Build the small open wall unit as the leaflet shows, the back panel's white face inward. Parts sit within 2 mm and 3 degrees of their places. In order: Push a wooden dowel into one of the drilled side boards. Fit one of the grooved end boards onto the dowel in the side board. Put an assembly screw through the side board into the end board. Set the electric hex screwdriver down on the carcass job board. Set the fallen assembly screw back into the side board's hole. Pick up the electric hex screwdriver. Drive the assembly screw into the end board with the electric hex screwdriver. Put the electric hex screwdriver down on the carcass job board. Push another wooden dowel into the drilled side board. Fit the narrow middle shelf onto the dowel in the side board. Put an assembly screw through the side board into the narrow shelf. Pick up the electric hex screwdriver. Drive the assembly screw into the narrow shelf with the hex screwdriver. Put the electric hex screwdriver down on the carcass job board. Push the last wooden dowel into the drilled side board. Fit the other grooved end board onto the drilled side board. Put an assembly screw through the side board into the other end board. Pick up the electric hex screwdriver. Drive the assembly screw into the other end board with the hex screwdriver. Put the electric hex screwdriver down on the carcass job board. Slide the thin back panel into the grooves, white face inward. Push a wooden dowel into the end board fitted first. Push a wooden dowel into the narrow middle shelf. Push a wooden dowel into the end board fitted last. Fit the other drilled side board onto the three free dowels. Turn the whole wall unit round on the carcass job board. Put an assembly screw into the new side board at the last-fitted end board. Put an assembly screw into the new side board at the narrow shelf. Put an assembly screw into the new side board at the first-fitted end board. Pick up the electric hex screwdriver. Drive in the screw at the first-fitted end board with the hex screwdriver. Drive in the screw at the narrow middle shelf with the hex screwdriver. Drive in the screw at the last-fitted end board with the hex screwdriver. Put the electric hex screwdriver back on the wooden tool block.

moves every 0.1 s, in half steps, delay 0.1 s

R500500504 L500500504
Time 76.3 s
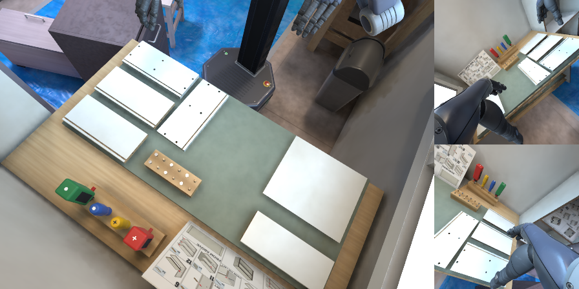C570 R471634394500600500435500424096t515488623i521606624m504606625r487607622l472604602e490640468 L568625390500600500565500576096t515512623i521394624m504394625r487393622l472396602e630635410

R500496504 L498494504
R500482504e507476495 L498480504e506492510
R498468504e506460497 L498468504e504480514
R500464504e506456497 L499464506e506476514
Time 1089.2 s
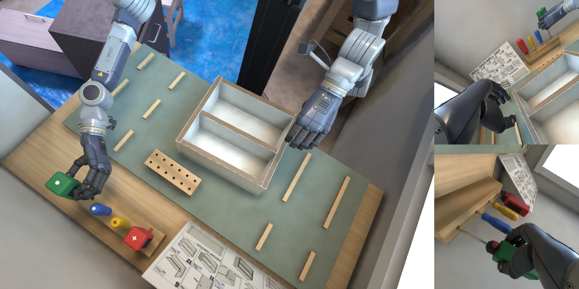C570 R421663277439520423579506439037t512519625i521570625m504570626r488570622l472569609e445637407 L558648313491599485553517583034t515478624i521429625m504429625r488429622l473427609e616662367

hold
hold
hold
hold
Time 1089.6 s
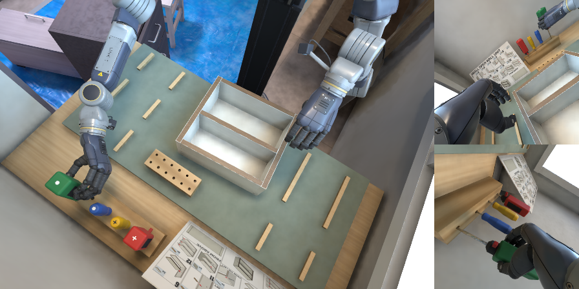C570 R421663277439520423579506439037t512519625i521570625m504570626r488570622l472569609e445637407 L558648313491599485553517583034t515478624i521429625m504429625r488429622l473427609e616662367

hold
hold
hold
hold
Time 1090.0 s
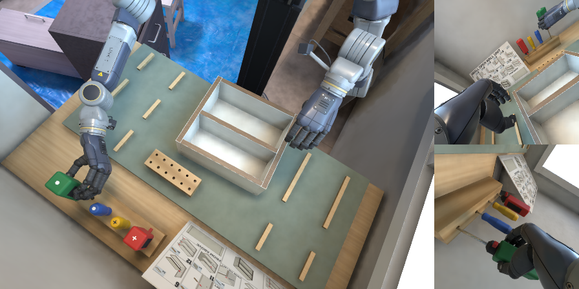C570 R421663277439520423579506439037t512519625i521570625m504570626r488570622l472569609e445637407 L558648313491599485553517583034t515478624i521429625m504429625r488429622l473427609e616662367

hold
hold
hold
hold
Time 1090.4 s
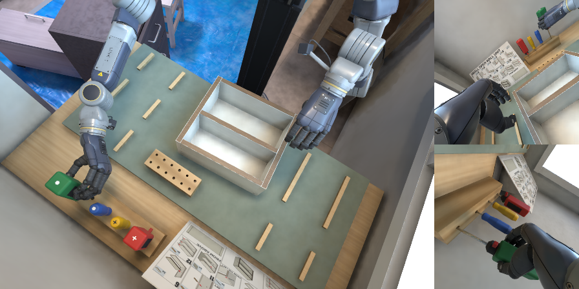C570 R421663277439520423579506439037t512519625i521570625m504570626r488570622l472569609e445637407 L558648313491599485553517583034t515478624i521429625m504429625r488429622l473427609e616662367

hold
hold
hold
hold
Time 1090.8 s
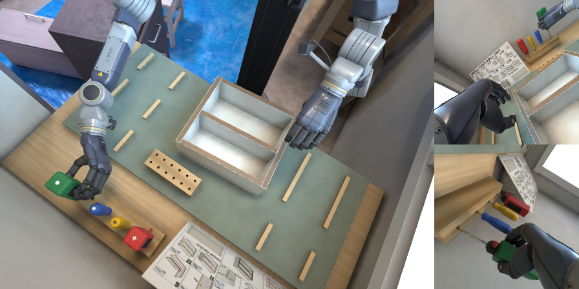C570 R421663277439520423579506439037t512519625i521570625m504570626r488570622l472569609e445637407 L558648313491599485553517583034t515478624i521429625m504429625r488429622l473427609e616662367

hold
hold
hold
hold
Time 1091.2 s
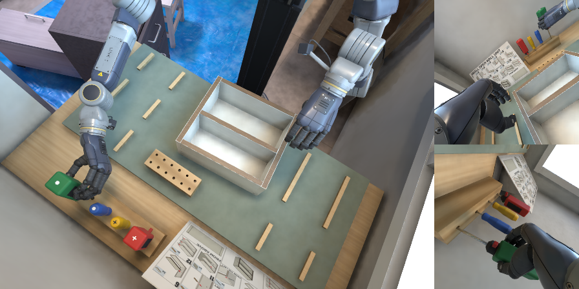C570 R421663277439520423579506439037t512519625i521570625m504570626r488570622l472569609e445637407 L558648313491599485553517583034t515478624i521429625m504429625r488429622l473427609e616662367

hold
hold
hold
hold
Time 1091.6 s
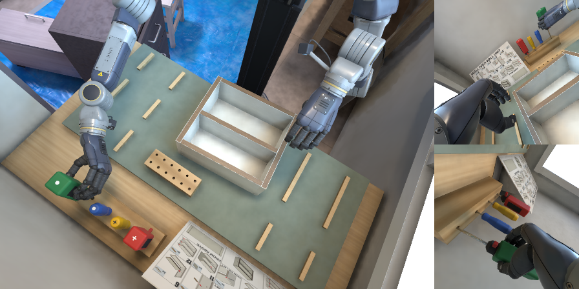C570 R421663277439520423579506439037t512519625i521570625m504570626r488570622l472569609e445637407 L558648313491599485553517583034t515478624i521429625m504429625r488429622l473427609e616662367

hold
hold
hold
Rt503533490i500484496
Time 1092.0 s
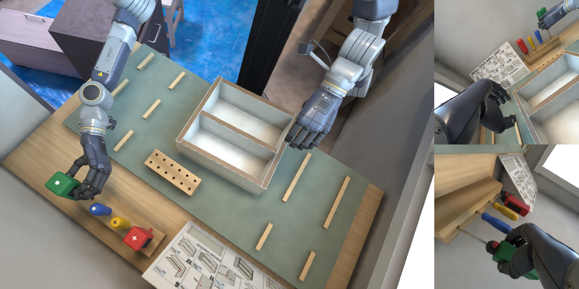C570 R421663277439520423579506439037t512519625i521570625m504570626r488570622l472569609e445637407 L558648313491599485553517583034t515478624i521429625m504429625r488429622l473427609e616662367

hold
hold
hold
hold
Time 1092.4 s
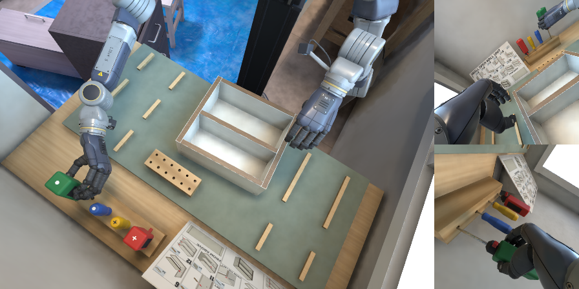C570 R421663277439520423579506439037t513519625i521570626m504570626r488570622l472569609e445637407 L558648313491599485553517583034t515478624i521429625m504429625r488429622l473427609e616662367

hold
hold
hold
hold
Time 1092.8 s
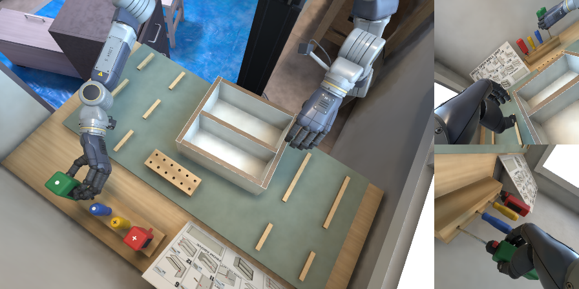C570 R421663277439520423579506439037t513519625i521570626m504570626r488570622l472569609e445637407 L558648313491599485553517583034t515478624i521429625m504429625r488429622l473427609e616662367

hold
hold
hold
hold
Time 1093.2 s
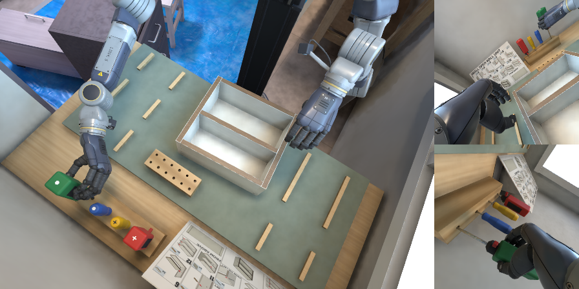C570 R421663277439520423579506439037t513519625i521570626m504570626r488570622l472569609e445637407 L558648313491599485553517583034t515478624i521429625m504429625r488429622l473427609e616662367

hold
hold
hold
hold
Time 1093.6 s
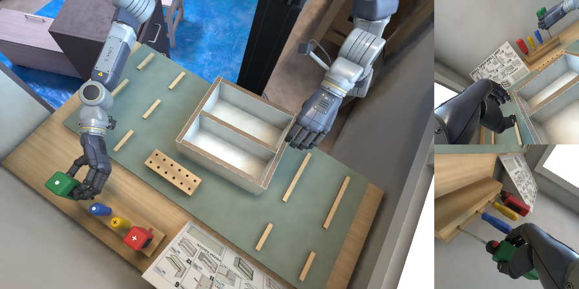C570 R421663277439520423579506439037t513519625i521570626m504570626r488570622l472569609e445637407 L558648313491599485553517583034t515478624i521429625m504429625r488429622l473427609e616662367

hold
hold
hold
hold
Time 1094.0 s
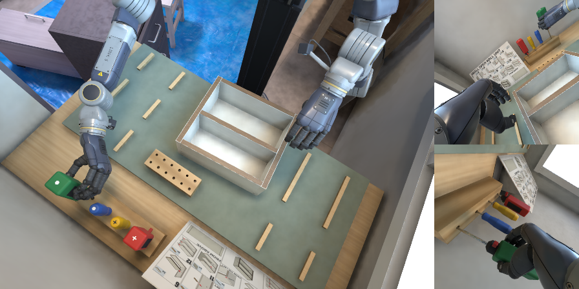C570 R421663277439520423579506439037t513519625i521570626m504570626r488570622l472569609e445637407 L558648313491599485553517583034t515478624i521429625m504429625r488429622l473427609e616662367

hold
hold
hold
hold
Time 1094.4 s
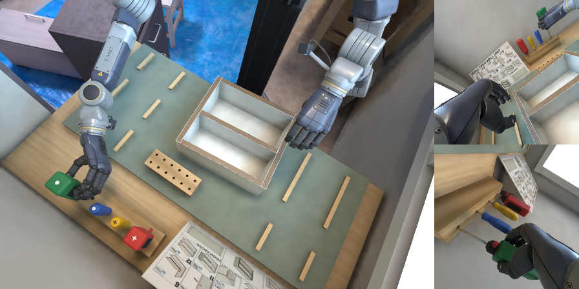C570 R421663277439520423579506439037t513519625i521570626m504570626r488570622l472569609e445637407 L558648313491599485553517583034t515478624i521429625m504429625r488429622l473427609e616662367

hold
hold
hold
hold
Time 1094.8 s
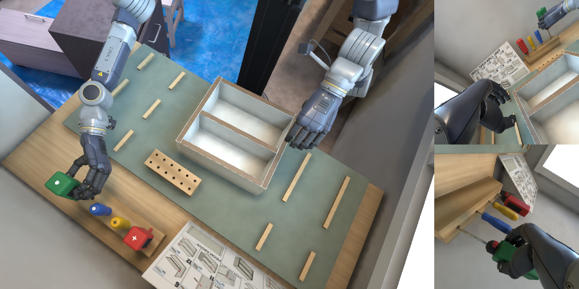C570 R421663277439520423579506439037t513519625i521570626m504570626r488570622l472569609e445637407 L558648313491599485553517583034t515478624i521429625m504429625r488429622l473427609e616662367

hold
hold
hold
hold
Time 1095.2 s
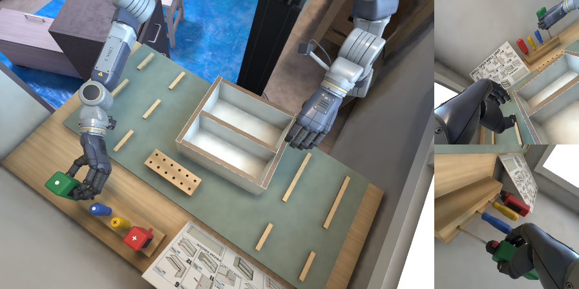C570 R421663277439520423579506439037t513519625i521570626m504570626r488570622l472569609e445637407 L558648313491599485553517583034t515478624i521429625m504429625r488429622l473427609e616662367

hold
hold
hold
hold
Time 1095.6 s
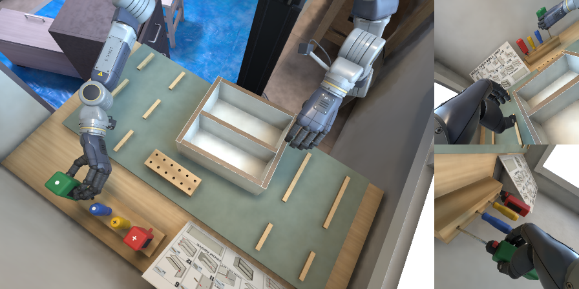C570 R421663277439520423579506439037t513519625i521570626m504570626r488570622l472569609e445637407 L558648313491599485553517583034t515478624i521429625m504429625r488429622l473427609e616662367

hold
hold
hold
hold
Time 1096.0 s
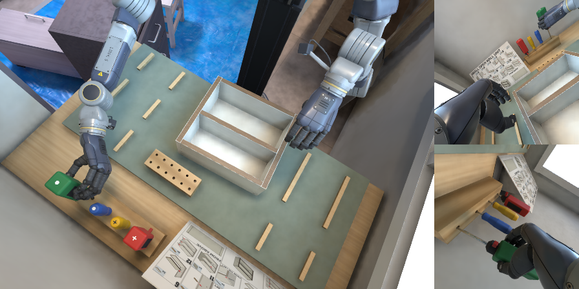C570 R421663277439520423579506439037t513519625i521570626m504570626r488570622l472569609e445637407 L558648313491599485553517583034t515478624i521429625m504429625r488429622l473427609e616662367

hold
hold
hold
hold
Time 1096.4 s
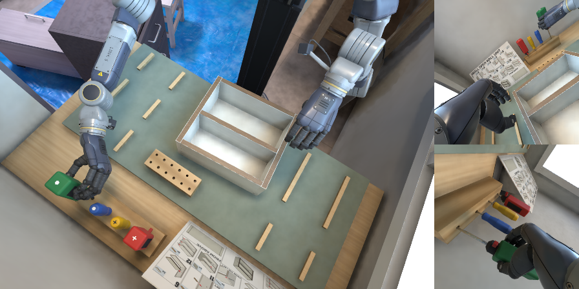C570 R421663277439520423579506439037t513519625i521570626m504570626r488570622l472569609e445637407 L558648313491599485553517583034t515478624i521429625m504429625r488429622l473427609e616662367

hold
hold
hold
hold
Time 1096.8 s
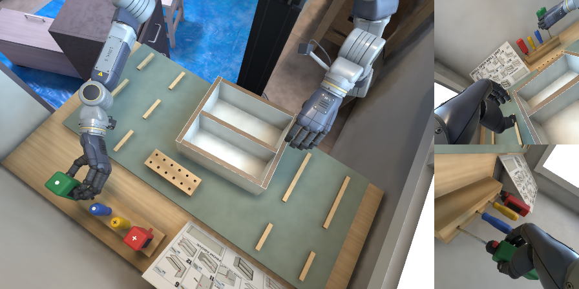C570 R421663277439520423579506439037t513519625i521570626m504570626r488570622l472569609e445637407 L558648313491599485553517583034t515478624i521429625m504429625r488429622l473427609e616662367

hold
hold
hold
hold
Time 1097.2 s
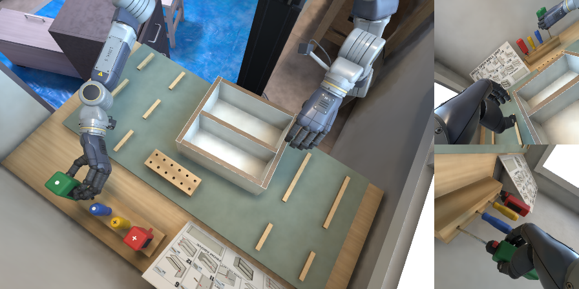C570 R421663277439520423579506439037t513519625i521570626m504570626r488570622l472569609e445637407 L558648313491599485553517583034t515478624i521429625m504429625r488429622l473427609e616662367

hold
hold
Rt501533490l501498500
hold
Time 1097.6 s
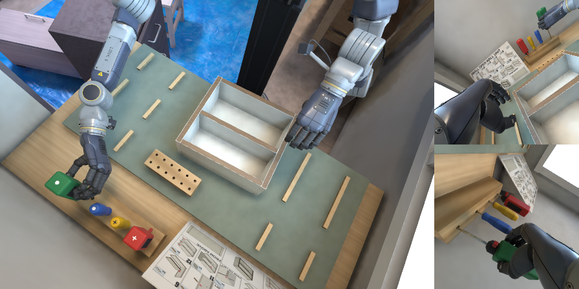C570 R421663277439520423579506439037t513519625i521570626m504570626r488570622l472569609e445637407 L558648313491599485553517583034t515478624i521429625m504429625r488429622l473427609e616662367

hold
hold
hold
hold
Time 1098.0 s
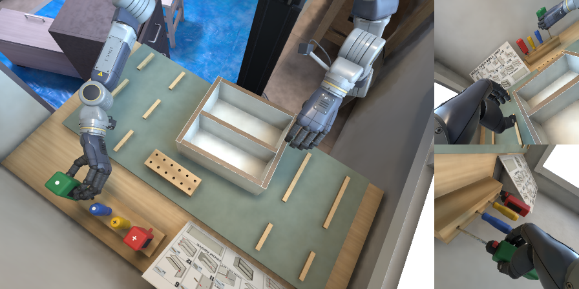C570 R421663277439520423579506439037t513519625i521570626m504570626r488570622l472569609e445637407 L558648313491599485553517583034t515478624i521429625m504429625r488429622l473427609e616662367

hold
hold
hold
hold
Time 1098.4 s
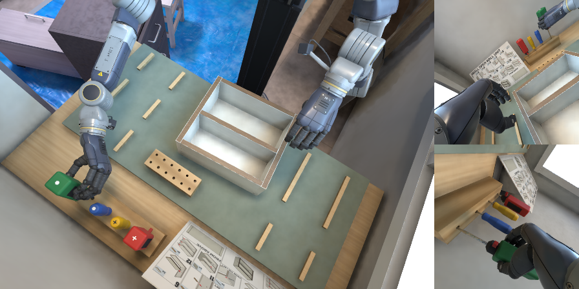C570 R421663277439520423579506439037t513519625i521570626m504570626r488570622l472569609e445637407 L558648313491599485553517583034t515478624i521429625m504429625r488429622l473427609e616662367

hold
hold
hold
hold
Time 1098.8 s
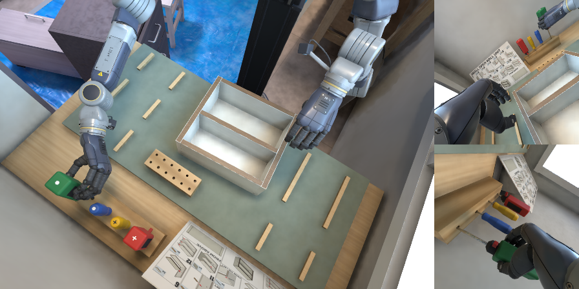C570 R421663277439520423579506439037t513519625i521570626m504570626r488570622l472569609e445637407 L558648313491599485553517583034t515478624i521429625m504429625r488429622l473427609e616662367

hold
hold
hold
hold
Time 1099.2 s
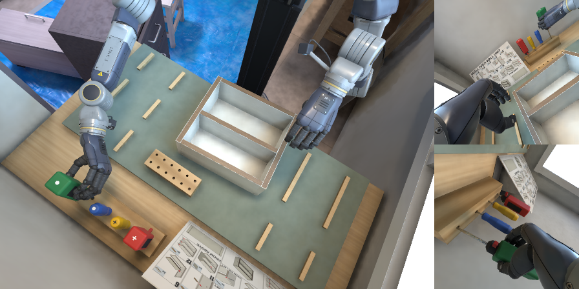C570 R421663277439520423579506439037t513519625i521570626m504570626r488570622l472569609e445637407 L558648313491599485553517583034t515478624i521429625m504429625r488429622l473427609e616662367

hold
hold
hold
hold
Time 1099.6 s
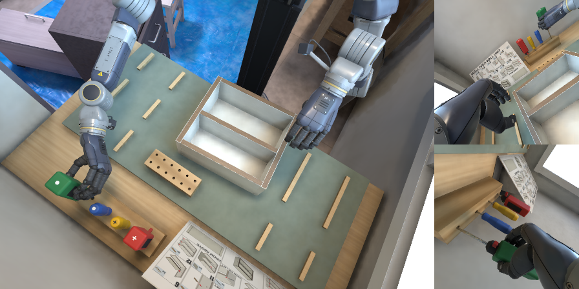C570 R421663277439520423579506439037t513519625i521570626m504570626r488570622l472569609e445637407 L558648313491599485553517583034t515478624i521429625m504429625r488429622l473427609e616662367

hold
hold
hold
hold
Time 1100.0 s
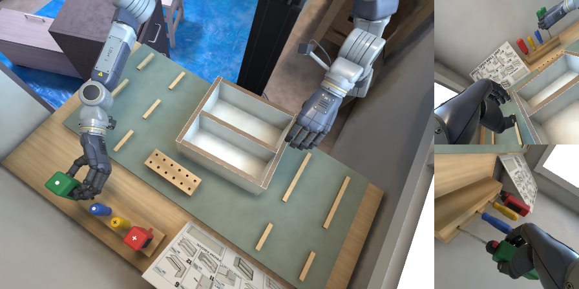C570 R421663277439520423579506439037t513519625i521570626m504570626r488570622l472569609e445637407 L558648313491599485553517583034t515478624i521429625m504429625r488429622l473427609e616662367

hold
hold
hold
hold
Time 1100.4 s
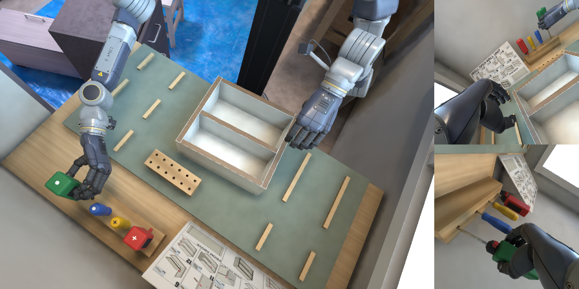C570 R421663277439520423579506439037t513519625i521570626m504570626r488570622l472569609e445637407 L558648313491599485553517583034t515478624i521429625m504429625r488429622l473427609e616662367

hold
hold
hold
hold
